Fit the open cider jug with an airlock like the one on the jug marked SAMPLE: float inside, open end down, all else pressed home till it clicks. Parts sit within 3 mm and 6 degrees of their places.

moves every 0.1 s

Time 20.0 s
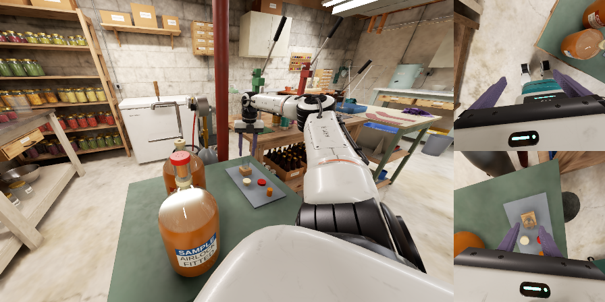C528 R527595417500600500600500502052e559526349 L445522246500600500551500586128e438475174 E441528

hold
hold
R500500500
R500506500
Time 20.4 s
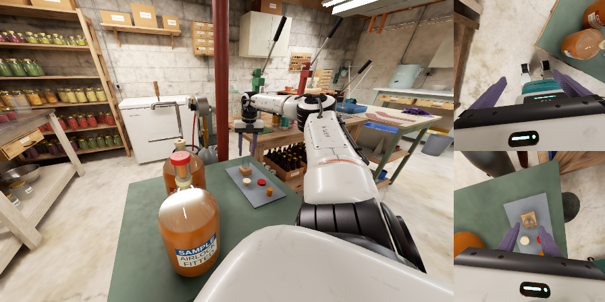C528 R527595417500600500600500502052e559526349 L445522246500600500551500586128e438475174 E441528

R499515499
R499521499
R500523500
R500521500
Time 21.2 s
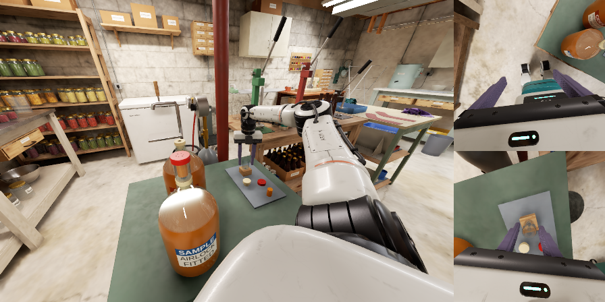C528 R527608417500600500600500501052e559530350 L445522246500600500551500586128e438475174 E441528

hold
R500500500
hold
R500500500500500500460
R500501500500500500460
R500501500500500500460
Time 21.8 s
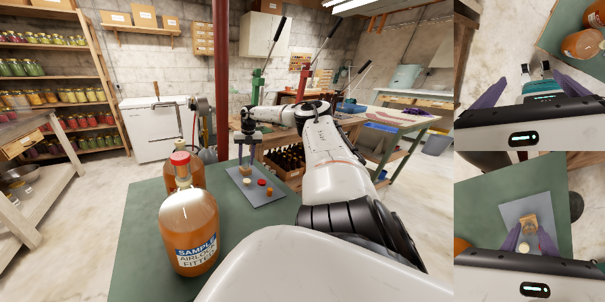C528 R527609417500600500600500501036e560530350 L445522246500600500551500586128e438475174 E441528

R500500500500500500460
R500500500500500500490
R500500500500500500490
R500500500500500500490
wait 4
R500487500
R499474500
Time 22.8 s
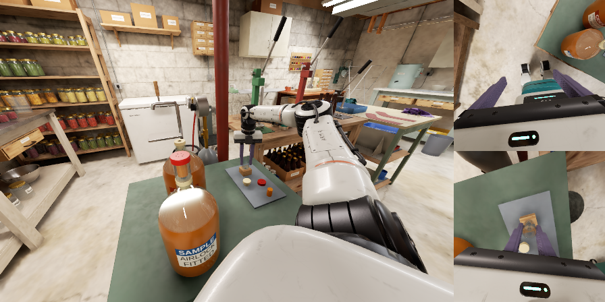C528 R527607416500600500600500501035e560529349 L445522246500600500551500586128e438475174 E441528

R494462496e501491498
R488457491
R480457485
R474460481
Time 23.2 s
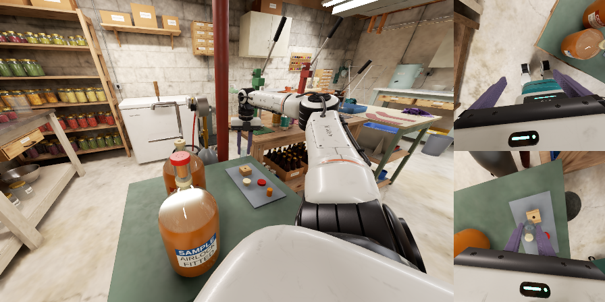C528 R521589413500600501600500501035e560524348 L445522246500600500551500586128e438475174 E441528

R471463479
R470464478
R469464478
R468464478499501501500
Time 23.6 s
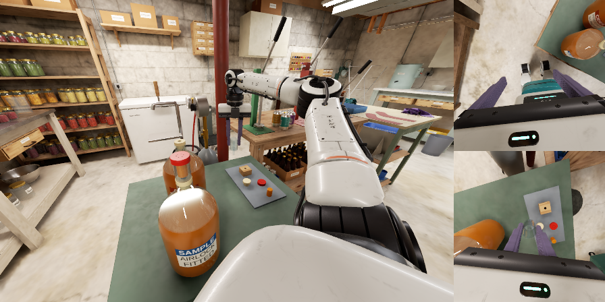C528 R508572404500600501600500501035e556515346 L445522246500600500551500586128e438475174 E441528

R469465478
R469465478
R469465478
R468465478
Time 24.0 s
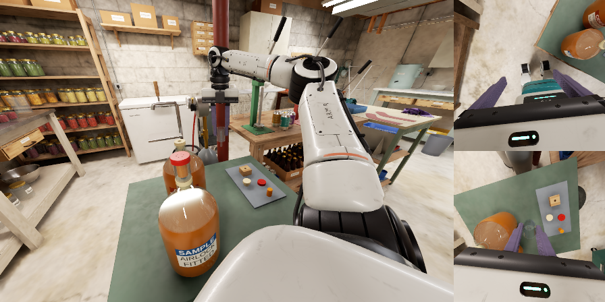C528 R494557394500600500600500500035e547505343 L445522246500600500551500586128e438475174 E441528

R468466477
R467467477
R466469476
R464473475
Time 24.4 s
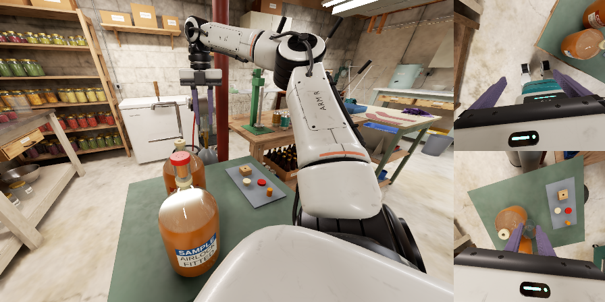C528 R479542384500600500600500500035e535497339 L445522246500600500551500586128e438475174 E441528

R462479473
R462486474
R469495478
R477502484
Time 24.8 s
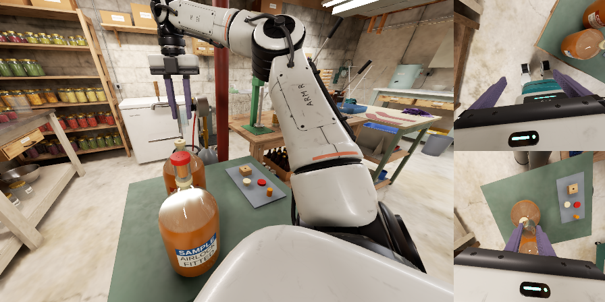C528 R464536373500600500600500500035e523492334 L445522246500600500551500586128e438475174 E441528

R488503492
hold
hold
hold
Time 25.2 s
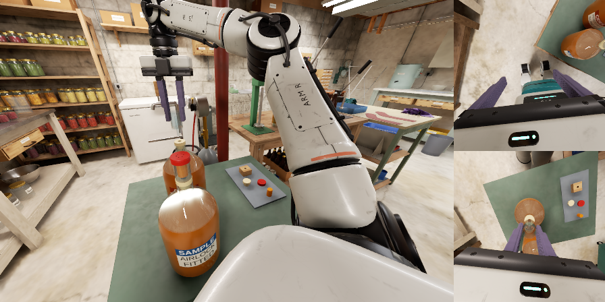C528 R461536371500600500600500500035e521492333 L445522246500600500551500586128e438475174 E441528

hold
hold
R500507500e503504504
R500513500e506506506
R500514500
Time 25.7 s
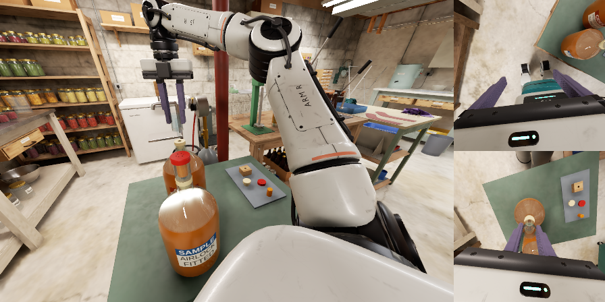C528 R461539371500600500600500500035e523493334 L445522246500600500551500586128e438475174 E441528

R500511500
R500512500
R500514500
R500514500
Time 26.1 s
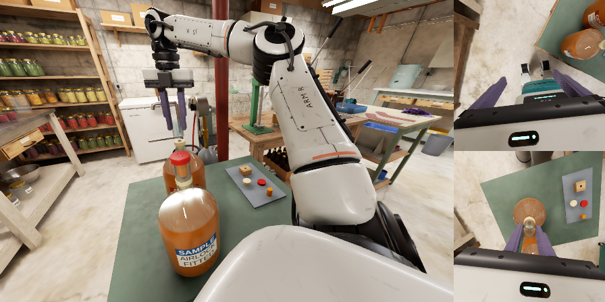C528 R461545371500600500600500501035e525495336 L445522246500600500551500586128e438475174 E441528

R500513500
R500512500
R500510500
R500514500
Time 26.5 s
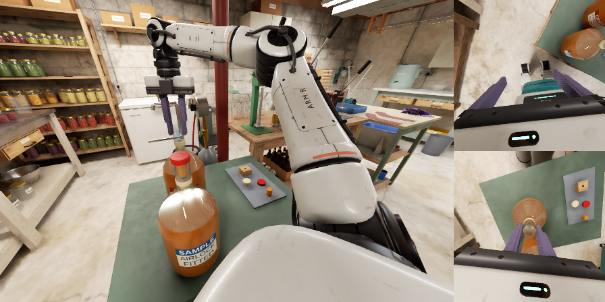C528 R460548371499600501600501500035e526495337 L445522246500600500551500586128e438475175 E441528

R500516501
R500516500
hold
hold
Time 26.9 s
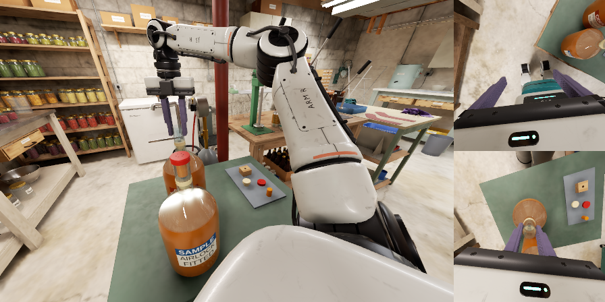C528 R460549371499600501600501501035e527495338 L445522246500600500551500586128e438475175 E441528

hold
R500507500
R500500500
R500499499
R500498499
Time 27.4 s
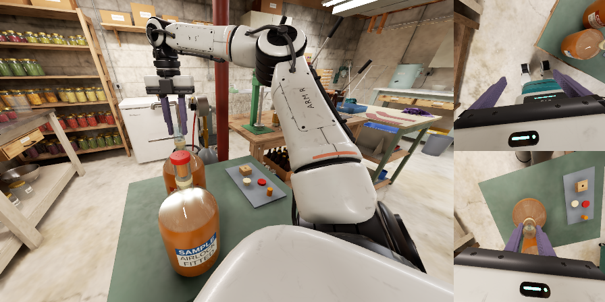C528 R461548371500600500600500500035e526495337 L445522246500600500551500586128e438475174 E441528

hold
hold
R500499499500501500516
R500500499
hold
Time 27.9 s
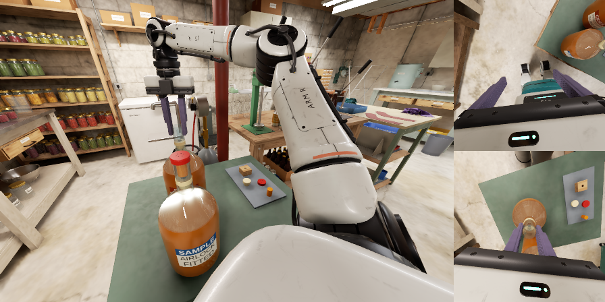C528 R461548371500600501600500500035e526495337 L445522246500600500551500586128e438475174 E441528

hold
hold
hold
hold
hold
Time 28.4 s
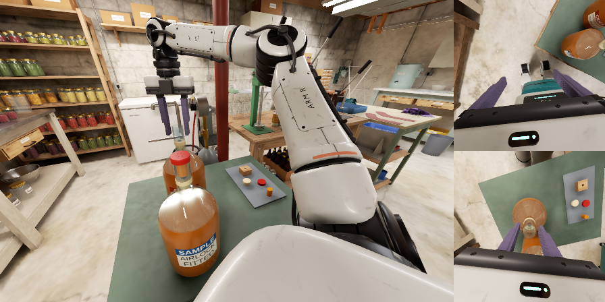C528 R461548371500600500600500500051e526495337 L445522246500600500551500586128e438475174 E441528

R501488500
R501475500
R505465500
R512463501
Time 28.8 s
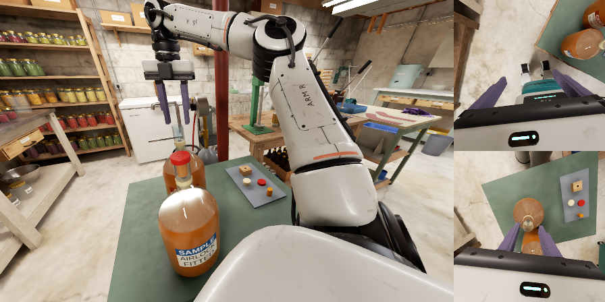C528 R463537371500600500600500500051e524493334 L445522246500600500551500586128e438475174 E441528

R523475502
R534493502500500500488
R543512503
R547526504
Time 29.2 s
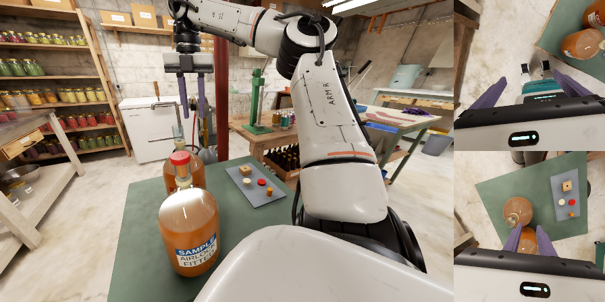C528 R478536372499600501600501500039e537492335 L445522246500600500551500586128e438475174 E441528

R546535504
R545538503e550525509
R545539503499501499500e547529506
R544539503e544532504
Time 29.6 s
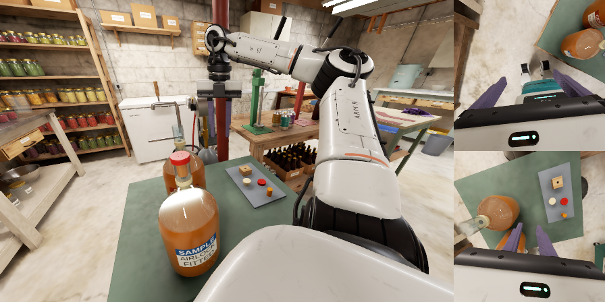C528 R498553373499600500600501499039e560503339 L445522246500600500551500586128e438475174 E441528

R542539503e540527498
R540538503e536527495
R538535503e532522491
R536534503e529512486
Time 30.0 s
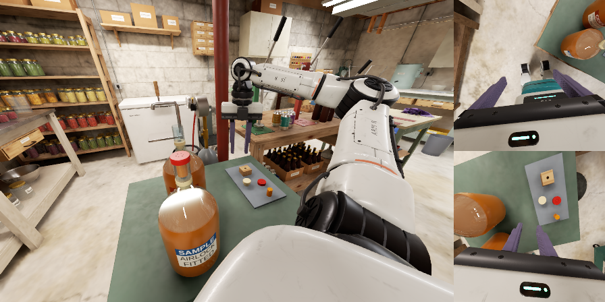C528 R515570374499600500600501499039e577516337 L445522246500600500551500586128e438475174 E441528

R537534502e527499479
R540537502500501499500e525493475
R544540503
R545541503500501499500
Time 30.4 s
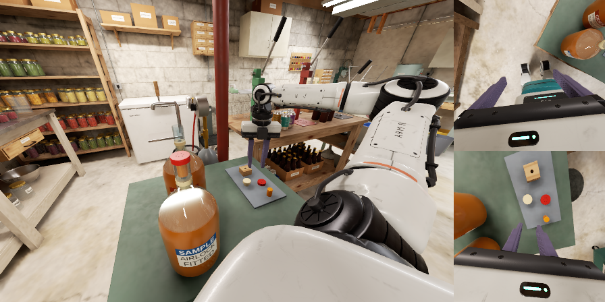C528 R533586375499600500600501498039e588515327 L445522246500600500551500586128e438475174 E441528

R542541503
R538541502
R530539502
R519531501
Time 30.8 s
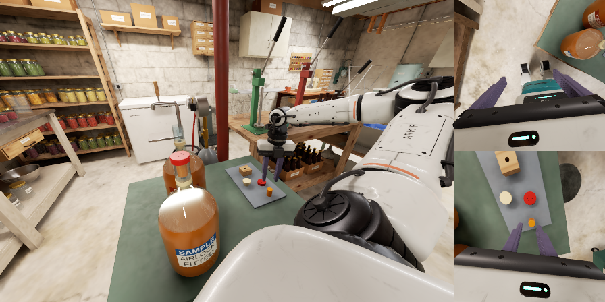C528 R547604376499600500600501498039e593515321 L445522246500600500551500586128e438475174 E441528

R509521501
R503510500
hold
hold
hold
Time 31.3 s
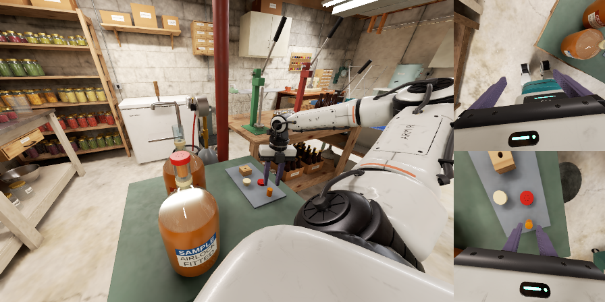C528 R549608376500600500600500498039e594516321 L445522246500600500551500586128e438475174 E441528

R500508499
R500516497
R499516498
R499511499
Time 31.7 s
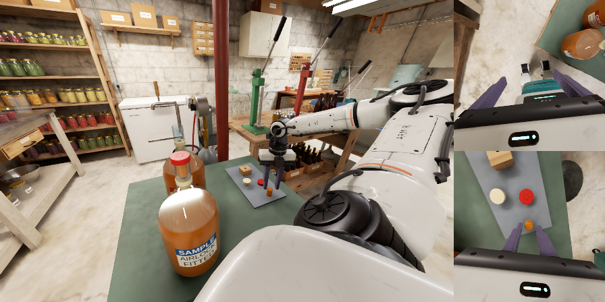C528 R549613376500600500600500498039e593516322 L445522246500600500551500586128e438475174 E441528

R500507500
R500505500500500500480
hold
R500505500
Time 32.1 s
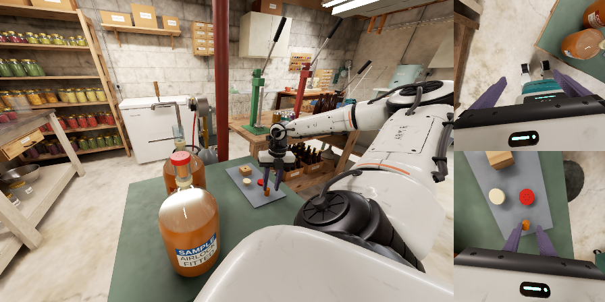C528 R549614376499600500600501498039e593517323 L445522246500600500551500586128e438475174 E441528

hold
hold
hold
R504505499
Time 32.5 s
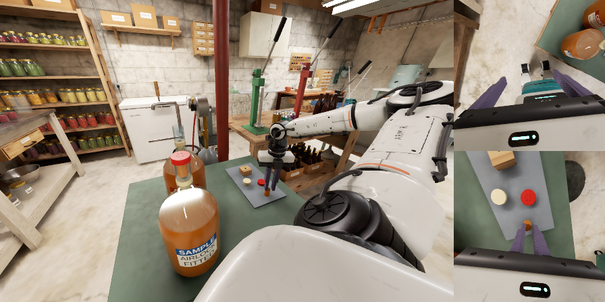C528 R548614376498600500600502498020e593517323 L445522246500600500551500586128e438475174 E441528

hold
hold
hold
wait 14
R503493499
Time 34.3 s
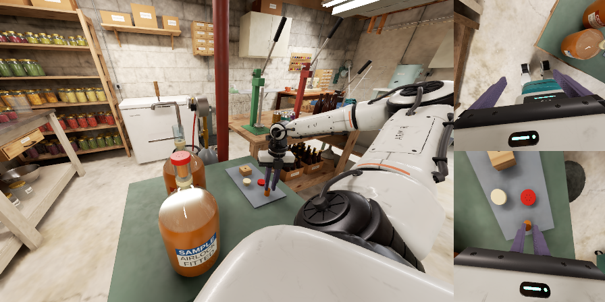C528 R548614376498600501600502498020e593517323 L445522246500600500551500586128e438475174 E441528

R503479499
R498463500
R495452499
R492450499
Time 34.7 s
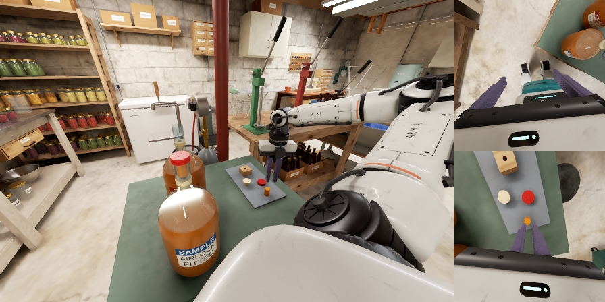C528 R547599375500600500600500498019e594513319 L445522246500600500551500586128e438475174 E441528

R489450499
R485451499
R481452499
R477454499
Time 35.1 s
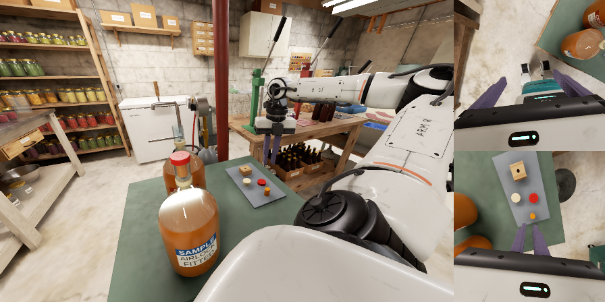C528 R541578375500600501600500498019e592510319 L445522246500600500551500586128e438475174 E441528

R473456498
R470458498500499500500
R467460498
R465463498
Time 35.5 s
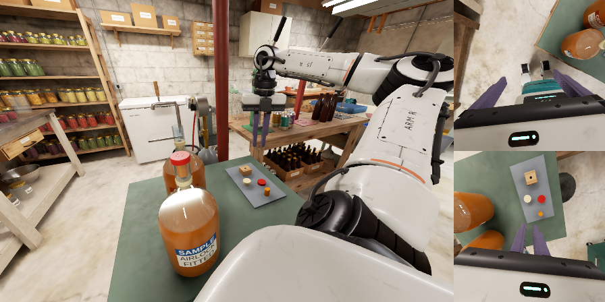C528 R528559374500600501600500499019e584506325 L445522246500600500551500586128e438475174 E441528

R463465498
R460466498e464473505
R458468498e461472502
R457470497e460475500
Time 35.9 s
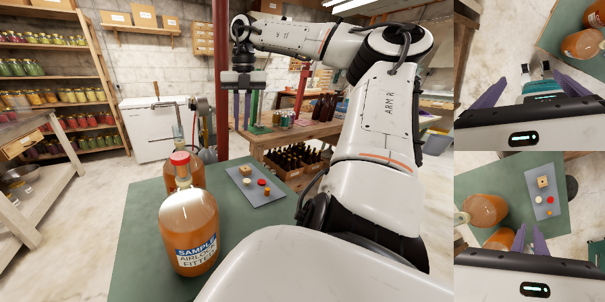C528 R511544374501600500600499499019e568495328 L445522246500600500551500586128e438475174 E441528

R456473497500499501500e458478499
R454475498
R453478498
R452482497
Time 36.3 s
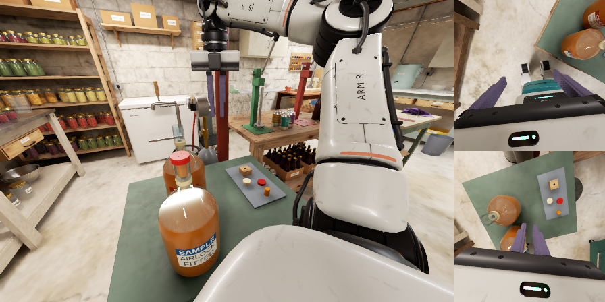C528 R492532372501600500600499500019e548486328 L445522246500600500551500586128e438475174 E441528

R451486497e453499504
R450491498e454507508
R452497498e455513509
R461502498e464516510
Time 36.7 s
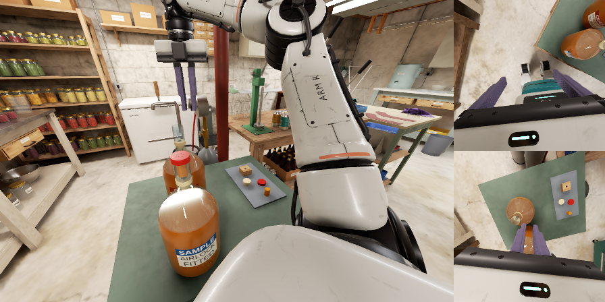C528 R470528371501600500600499500019e526488330 L445522246500600500551500586128e438475174 E441528

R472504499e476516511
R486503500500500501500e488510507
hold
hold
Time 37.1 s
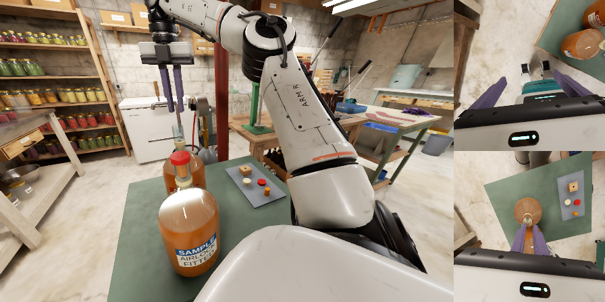C528 R462529371500600500600500500019e519493333 L445522246500600500551500586128e438475174 E441528

hold
R512503501500499500538
R526506502
R540514503
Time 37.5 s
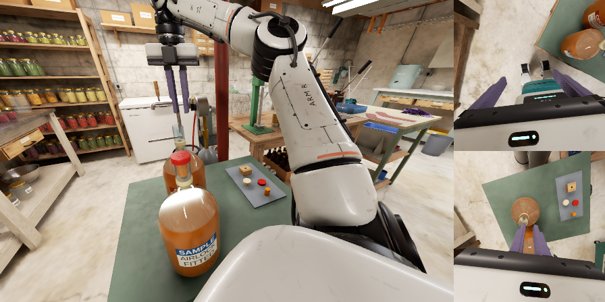C528 R468530371500600500600500501032e526493335 L445522246500600500551500586128e438475174 E441528

R549522504
R552529504e561517510
R552533504e558515502
R550536503e553515497
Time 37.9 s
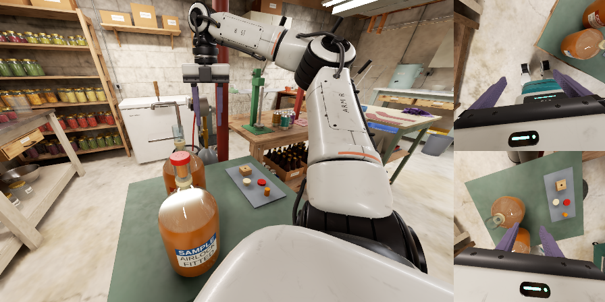C528 R490543373499600500600501500057e553499338 L445522246500600500551500586128e438475174 E441528

R549537503e549519495
R548538503e545522493
R546537503e542529494
R543535503500501499500e537528493
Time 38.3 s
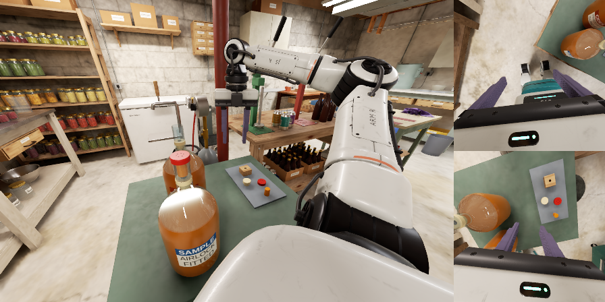C528 R511559374499600500600501501057e574510336 L445522246500600500551500586128e438475174 E441528

R540533502e531515486
R541532503e529506480
R545535503e528501476
R546541503e525499475
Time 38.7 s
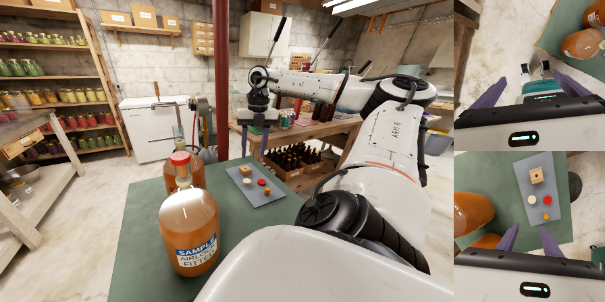C528 R528575375499600500600501500057e587515328 L445522246500600500551500586128e438475174 E441528

R543546503
R535550502
R526552501
R516548501
